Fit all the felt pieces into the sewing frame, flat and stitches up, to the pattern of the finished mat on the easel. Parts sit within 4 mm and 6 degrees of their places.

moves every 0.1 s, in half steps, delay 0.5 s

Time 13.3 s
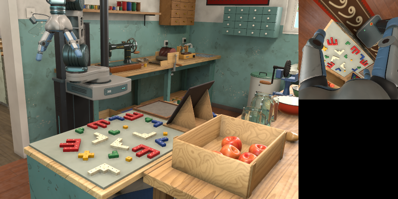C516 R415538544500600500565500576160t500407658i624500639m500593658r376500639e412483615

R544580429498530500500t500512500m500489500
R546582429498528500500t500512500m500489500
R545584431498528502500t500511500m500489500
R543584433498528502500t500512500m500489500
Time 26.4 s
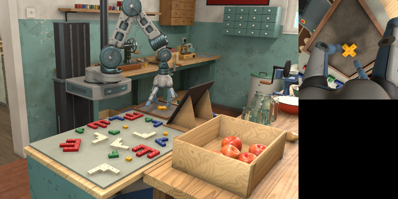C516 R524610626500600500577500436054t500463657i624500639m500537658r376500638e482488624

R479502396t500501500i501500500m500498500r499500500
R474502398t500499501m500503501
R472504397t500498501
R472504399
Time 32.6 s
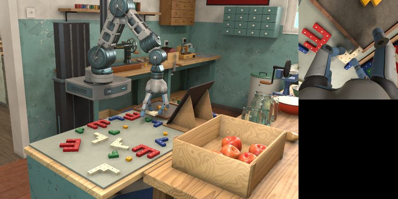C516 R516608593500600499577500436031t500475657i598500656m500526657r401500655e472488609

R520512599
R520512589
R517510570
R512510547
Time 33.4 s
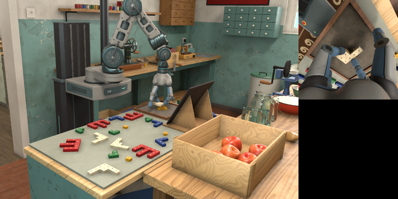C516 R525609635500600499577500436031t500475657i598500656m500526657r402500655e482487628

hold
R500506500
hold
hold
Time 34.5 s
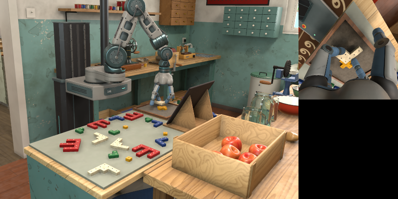C516 R526610642500600500577500436031t500475657i598500656m500526657r402500655e485487632

hold
hold
hold
hold
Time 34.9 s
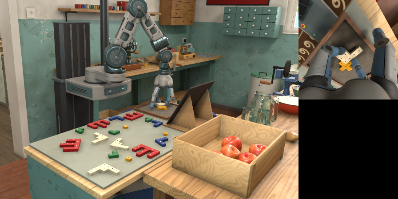C516 R526613642500600500578500437031t500475657i598500656m500526657r402500655e488489633

Rt500503499m500495498
Rt500499500m500499500
Rt500498500m500502500
Rt500496500m500504500
Rt500496500m500504500
hold
Rt500498500i512500494m500502500r488500494
Ri515500491r482500489
Rt500499500i515500491r485500491
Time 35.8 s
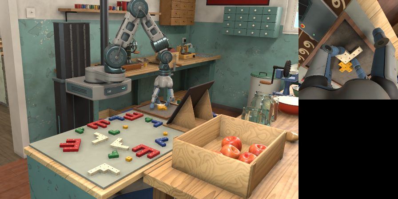C516 R526614642500600500578500437034t500473657i598500656m500527657r402500655e489489633

Ri514500490r486500490
Ri513500490r490500493
Ri509500493r491500493
Ri506500495
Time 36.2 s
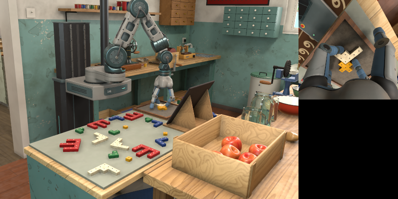C516 R526614642500600500578500437042t500470657i603500653m500530657r397500653e489489633

hold
hold
R500488500i501500499r499500499
R497472495t500498500m500502500
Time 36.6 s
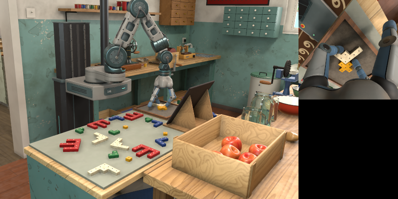C516 R526614642500600500578500437043t500469657i620500642m500531657r380500642e489489633

R485472473
R469482445e447490458
R455488423e433494443
R447488411e427496442
R444492406e427496446
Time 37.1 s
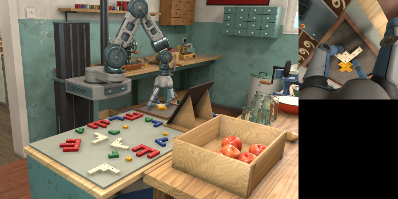C516 R526613642500600500578500437043t500469657i623500639m500531657r377500639e488489633

R445496404e433496453
R443498402e437498458
R445500402
R445502402
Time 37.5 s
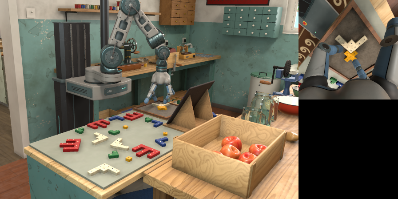C516 R521607632500600500578500437046t500467657i624500638m500533657r376500638e477486625

R445504402498502500500
R443506404
R443506404
R445506402
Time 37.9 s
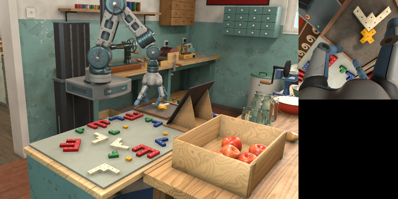C516 R509605612500600500578500437047t500467657i624500638m500533657r376500638e462486615

R445506402
R443506404
R443506404
R445508402
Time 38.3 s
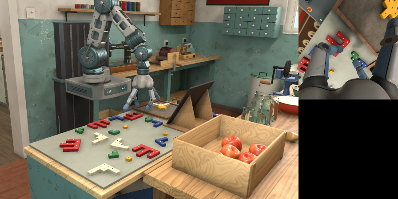C516 R497604592501600500577499437047t500467657i624500638m500533657r376500638e452485608

R445510402
R445510402
R445512404e477524451
R445516404e477528449
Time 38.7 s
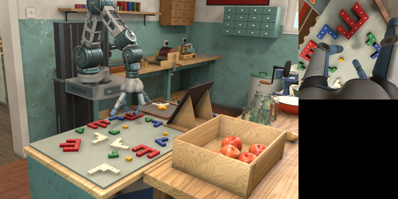C516 R485604572500600500577500437047t500467657i624500638m500533657r376500638e446487601

R444518406
R451520414
R459522427
R469520445
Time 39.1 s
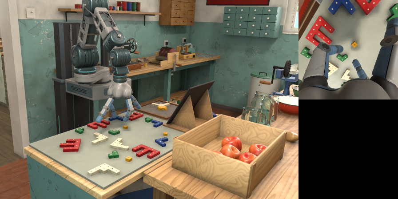C516 R473605552501600500577500437047t500467657i624500638m500533657r376500638e442490592

R480516464
R491512484
R497508495
hold
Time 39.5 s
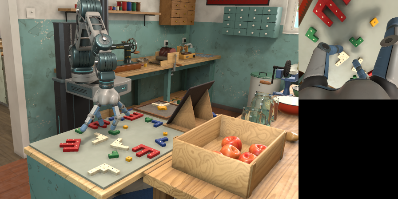C516 R462607532500600500577500437047t500467657i624500638m500533657r376500638e437496581

hold
hold
R502520502502502502500
R502534502
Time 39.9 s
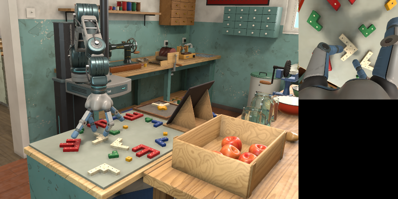C516 R457610524501600500577499436047t500467657i624500638m500533657r376500638e436499576

R502538500
R500530500
R500520502
hold
hold
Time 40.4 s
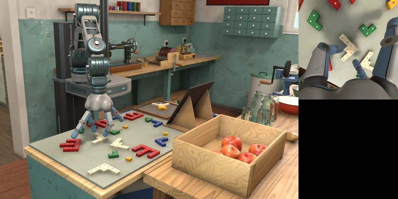C516 R457611524500600500577500436047t500467657i624500638m500533657r376500638e437500575

Rt500505500m500495500
hold
Rt500505500m500495500
Rt500505500m500495500
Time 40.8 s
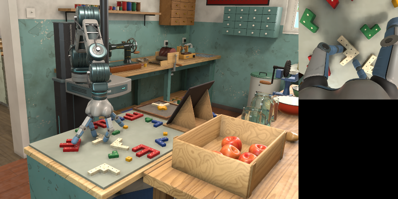C516 R457616524499600500577501436047t500467657i624500638m500533657r376500638e438502573

Rt500505500m500495500
Rt500505500m500495500
Rt500502499m500496499
Rt500505497i495500504m500492496r503500503
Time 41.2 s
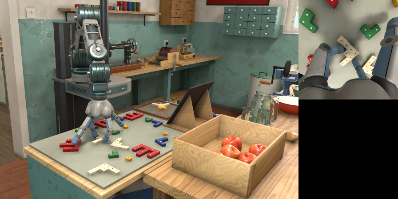C516 R457616524499600500577500436039t500471657i624500638m500529657r376500638e438502573

R500506500i493500506m500490495r507500506
R500498500t500507497m500489495r507500506
R500486500i493500505r507500506
R500472500i493500505r507500505
R500466500i493500505r507500505
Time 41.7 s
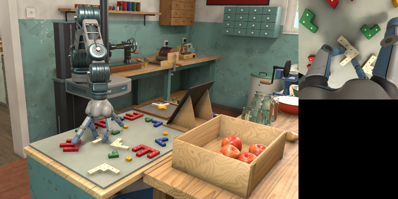C516 R457616525499600500577500436033t500474658i624500638m500526658r376500638e438502573

R500476500i493500505r507500505
Ri493500505r507500505
Ri493500504r507500504
Ri493500504r503500502
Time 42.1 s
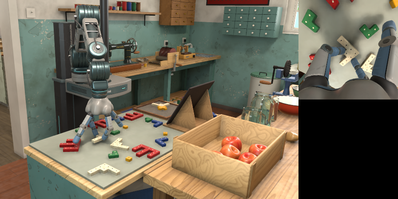C516 R457613524499600500577500436031t500475657i616500645m500525657r384500645e438501574

Ri493500504
R508502514i493500504m500490496r502500501
R520494536r501500501
R535488562
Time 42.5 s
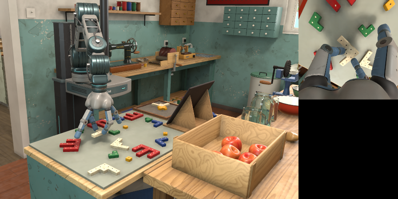C516 R457608524499600500577500436031t500475657i608500651m500525657r392500651e437498576

R547486584
R553490597r497500498
R554494602r496500497e510474557
R554498604
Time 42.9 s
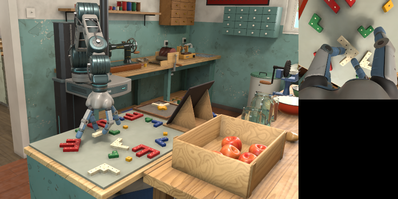C516 R458608526499600500577500436031t500475657i600500655m500525657r395500653e437498577

R554502604
R556504602
R556506602
R554508602
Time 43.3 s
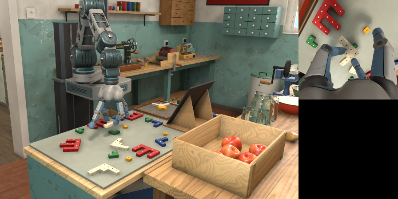C516 R468604544499600499577500436031t500475657i598500656m500525657r394500652e440492587

R556508604
R556508602
R556508602e525498529
R554510602e526504525
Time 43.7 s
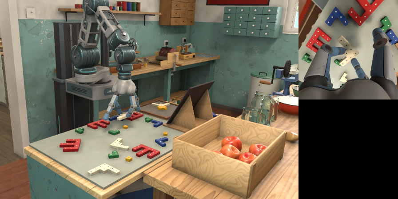C516 R480604565499600499576500436031t500475657i598500656m500525657r391500650e443487598

R554512604
R556514602
R556518602
R551522595
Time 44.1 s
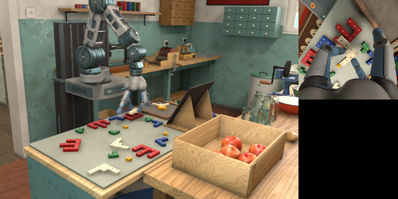C516 R491604587499600499576500436031t500475657i598500656m500525657r391500650e448485606

R545524586
R537524566
R524520545
R514514525
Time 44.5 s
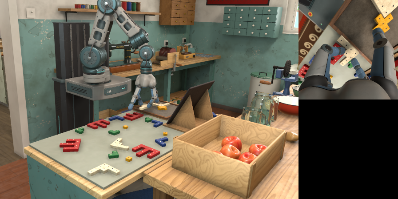C516 R503606608499600500576500436031t500475657i598500656m500525657r391500650e456486612

R506510511
hold
hold
hold
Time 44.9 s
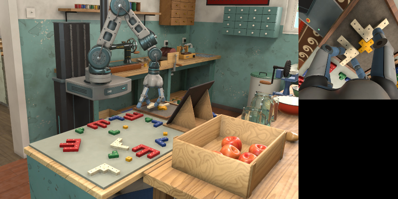C516 R512609624499600500577501436031t500475657i598500656m500525657r391500650e468487619

hold
hold
hold
R500508500
R502510500
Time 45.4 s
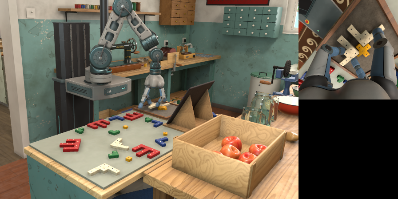C516 R513610626499600500577500436031t500475657i598500656m500525657r391500650e471488620

R502514500
R500518500
R500518500
hold
R500508498
hold
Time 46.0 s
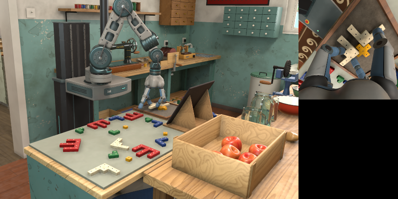C516 R513611626499600500577501436031t500475657i598500656m500525657r391500650e471488620

hold
hold
hold
Rt500503499m500495498
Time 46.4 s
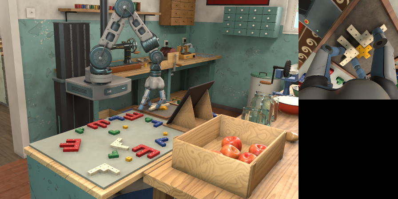C516 R514613626499600500577501436031t500475657i598500656m500525657r391500650e473489621

Rt500501500m500501500
Rt500498500m500502500
Rt500496500m500504500
Rt500496500
Rt500497500i506500497m500503500r496500498
Rt500498500i515500491r493500495
Ri515500491r490500492
Rt500499500i514500491m500501500r491500492
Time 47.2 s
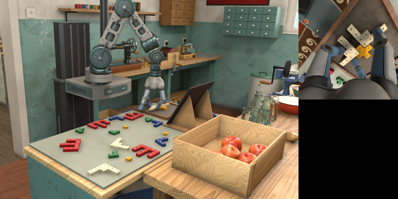C516 R513613626499600500577501436035t500473657i598500656m500527658r391500650e473489620

Ri514500490r491500492
Ri511500491
Ri508500493
Rr498500498
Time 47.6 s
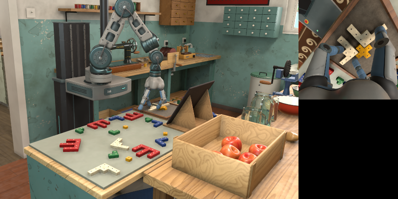C516 R513613626499600500577501436042t500470657i606500652m500530657r387500648e473489620

hold
hold
hold
hold
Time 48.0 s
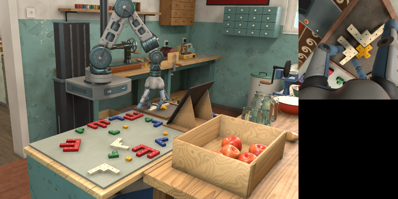C516 R513613626499600500577501436043t500469657i621500641m500531658r377500640e473489620

hold
R500492500
R499480504
R500484524
R498498542
R500512535
R499520514
R500522502
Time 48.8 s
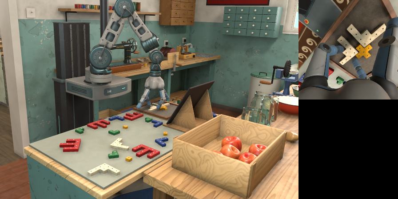C516 R513612626499600500577501436043t500469657i624500639m500531658r376500638e472489620

R500520500
R500516500
hold
R500508500
